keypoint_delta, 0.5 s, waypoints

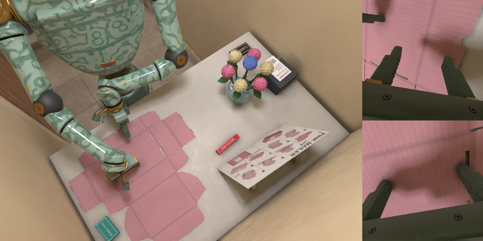R -240 1133 201, 0 100 -1, -82 0 -58, 100. L -249 1082 365, 14 88 -45, -51 46 73, 60. Base. Camera 1148, -1 94 35, 100 1 0

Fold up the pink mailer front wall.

R497510501505499505499501499 L501506484473504570499544558 B500500501
